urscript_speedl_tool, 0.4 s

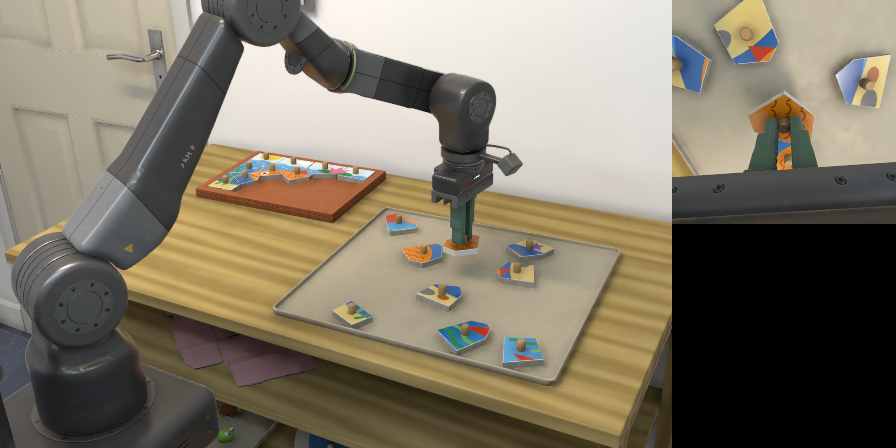R 173 612 1203, 0 100 0, -63 0 -77, 11. Base. Camera 683, -2 44 90, 100 5 0

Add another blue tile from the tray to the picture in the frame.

speedl(in_tool([-0.186, -0.034, -0.029, -0.01, 0.01, -0.69]), a=5)
rq_move(238)
set_base([0.000, 0.000, 0.000])
